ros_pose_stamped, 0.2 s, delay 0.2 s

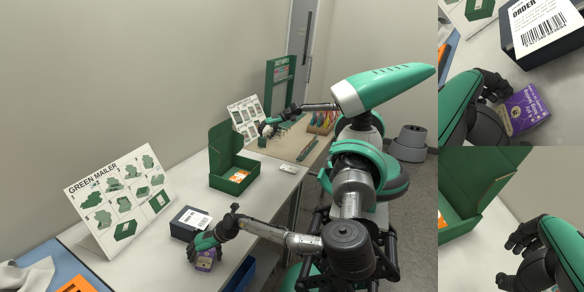R 492 -295 183, 24 9 -97, 89 37 26, 35, tips 15 22 125, 21 71 125, 4 72 125, -12 73 121, -27 74 109. L 419 461 15, 0 -1 -100, -95 -30 0, 77, tips 15 -1 124, 21 -93 125, 4 -94 125, -13 -93 121, -27 -91 109. Base. Camera 54 990 758, 46 -78 -43, -86 -50 -1
right_pose: {position: {x: 0.4915, y: -0.2952, z: 0.1833}, orientation: {x: 0.551, y: 0.824, z: 0.105, w: 0.077}}
right_gripper: {position: 0.0352}
right_thumb: {thumb_x: 0.0150, thumb_y: 0.0216, thumb_z: 0.1248}
right_index: {index_x: 0.0212, index_y: 0.0714, index_z: 0.1254}
right_middle: {middle_x: 0.0043, middle_y: 0.0722, middle_z: 0.1255}
right_ring: {ring_x: -0.0121, ring_y: 0.0728, ring_z: 0.1212}
right_little: {little_x: -0.0275, little_y: 0.0742, little_z: 0.1091}
left_pose: {position: {x: 0.4192, y: 0.4612, z: 0.0145}, orientation: {x: 0.806, y: -0.592, z: 0.004, w: 0.002}}
left_gripper: {position: 0.0768}
left_thumb: {thumb_x: 0.0152, thumb_y: -0.0013, thumb_z: 0.1244}
left_index: {index_x: 0.0206, index_y: -0.0926, index_z: 0.1255}
left_middle: {middle_x: 0.0037, middle_y: -0.0935, middle_z: 0.1251}
left_ring: {ring_x: -0.0126, ring_y: -0.0925, ring_z: 0.1214}
left_little: {little_x: -0.0270, little_y: -0.0910, little_z: 0.1085}
base: {forward: 0.0000, left: 0.0000, turn_left: 0.000}

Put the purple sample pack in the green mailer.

right_pose: {position: {x: 0.4917, y: -0.2951, z: 0.1834}, orientation: {x: 0.551, y: 0.824, z: 0.105, w: 0.077}}
right_gripper: {position: 0.0351}
right_thumb: {thumb_x: 0.0151, thumb_y: 0.0221, thumb_z: 0.1244}
right_index: {index_x: 0.0213, index_y: 0.0713, index_z: 0.1255}
right_middle: {middle_x: 0.0044, middle_y: 0.0718, middle_z: 0.1255}
right_little: {little_x: -0.0276, little_y: 0.0742, little_z: 0.1091}
left_pose: {position: {x: 0.4183, y: 0.4609, z: 0.0139}, orientation: {x: 0.806, y: -0.592, z: 0.001, w: 0.007}}
left_gripper: {position: 0.0637}
left_thumb: {thumb_x: 0.0153, thumb_y: -0.0088, thumb_z: 0.1244}
left_index: {index_x: 0.0206, index_y: -0.0859, index_z: 0.1255}
left_middle: {middle_x: 0.0037, middle_y: -0.0863, middle_z: 0.1253}
left_ring: {ring_x: -0.0126, ring_y: -0.0844, ring_z: 0.1214}
left_little: {little_x: -0.0274, little_y: -0.0840, little_z: 0.1091}
